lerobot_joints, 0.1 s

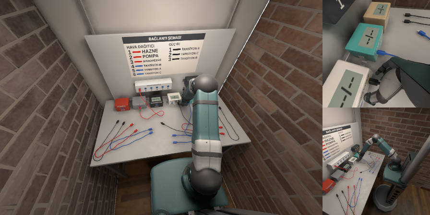R joints 11 52 95 9 102, 684 -86 46, 54 50 -68, -5 -79 -62, 40, tips 15 9 124, 15 84 125, 7 44 74. Torso joints 724. Base. Head -7 50. Camera 16 164 811, 64 -8 -77, -12 -99 0
{"j1.pos": 10.6, "j2.pos": 51.6, "j3.pos": 95.4, "j4.pos": 8.8, "j5.pos": 101.7, "grip.pos": 42, "thumb_x.pos": 15.0, "thumb_y.pos": 8.9, "thumb_z.pos": 124.0, "index_x.pos": 15.0, "index_y.pos": 84.4, "index_z.pos": 125.4, "middle_x.pos": 6.6, "middle_y.pos": 43.7, "middle_z.pos": 73.7, "t1.pos": 723.9, "forward.pos": 0.0, "left.pos": 0.0, "turn_left.pos": 0.0, "pan.pos": -6.8, "tilt.pos": 50.1}

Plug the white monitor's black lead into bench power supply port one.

{"j1.pos": 11.5, "j2.pos": 49.0, "j3.pos": 98.3, "j4.pos": 8.5, "j5.pos": 101.4, "grip.pos": 42, "thumb_x.pos": 14.7, "thumb_y.pos": 8.7, "thumb_z.pos": 123.8, "index_x.pos": 15.0, "index_y.pos": 84.3, "index_z.pos": 125.4, "middle_x.pos": 6.6, "middle_y.pos": 43.9, "middle_z.pos": 73.3, "t1.pos": 723.9, "forward.pos": 0.1, "left.pos": 0.0, "turn_left.pos": 0.0, "pan.pos": -6.8, "tilt.pos": 50.1}
